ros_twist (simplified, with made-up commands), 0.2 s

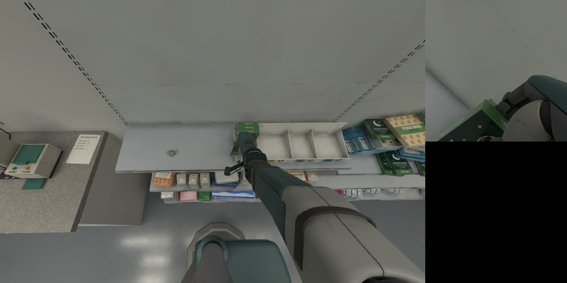R 59 536 291, 3 28 -96, -1 96 28, 17, tips 15 31 124, 21 62 125, 5 64 125. Base. Head 90 62. Camera -60 239 890, 0 47 -88, 100 0 0

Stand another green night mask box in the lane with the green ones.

twist: {linear: {x: 0.122, y: 0.113, z: -0.019}, angular: {x: 0.40, y: -0.09, z: -0.16}}
gripper: {position: 0.002}
thumb: {thumb_x: 0.000, thumb_y: 0.000, thumb_z: 0.000}
index: {index_x: 0.000, index_y: 0.000, index_z: 0.000}
middle: {middle_x: 0.000, middle_y: 0.000, middle_z: 0.000}
cmd_vel: {linear: {x: 0.000, y: 0.000}, angular: {z: 0.00}}
head: {pan: 0.00, tilt: 0.00}
